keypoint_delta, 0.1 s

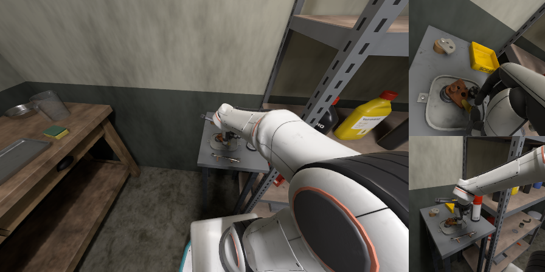R 136 559 526, -1 100 1, 56 0 83, 1, tips 25 49 155, 26 80 157, 9 62 92, -14 58 82, -31 59 74. Base. Camera 616, 0 70 71, 100 0 0

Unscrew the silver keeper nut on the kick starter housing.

R499500501492501503510501498t499500500i499504500m500500508r500499506l501498504 B500500500
